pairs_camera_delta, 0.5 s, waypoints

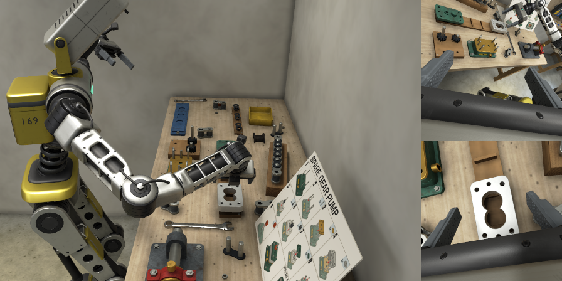R 68 125 1305, -2 41 91, 100 3 1, 100. L -338 -291 1554, 68 69 -25, -39 5 -92, 110. Base. Camera 826, 2 -88 -47

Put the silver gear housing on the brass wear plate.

R: position x=-6 y=+23 z=+3 rotation rx=-0.1 ry=+0.2 rz=-0.1 | L: position x=+0 y=+0 z=+0 | base forward=+0 left=+0 turn_left=+0.0
